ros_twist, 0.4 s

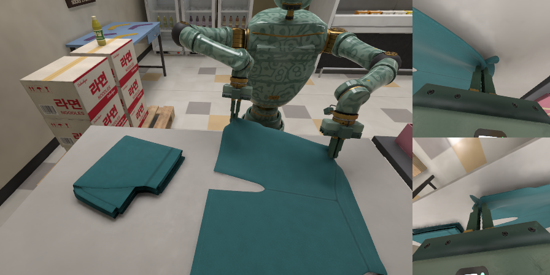R 509 -244 917, 29 -6 -96, 21 98 0, 6. L 675 101 877, 29 -2 -96, 11 99 1, 4. Base. Camera 1211 -300 1387, -76 -7 -65, -8 100 -2

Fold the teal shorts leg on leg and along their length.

right_twist: {linear: {x: 0.001, y: -0.004, z: -0.003}, angular: {x: 0.00, y: 0.00, z: 0.00}}
right_gripper: {position: 0.005}
left_twist: {linear: {x: 0.000, y: 0.001, z: -0.001}, angular: {x: 0.00, y: 0.00, z: 0.00}}
left_gripper: {position: 0.001}
cmd_vel: {linear: {x: 0.000, y: 0.000}, angular: {z: 0.000}}
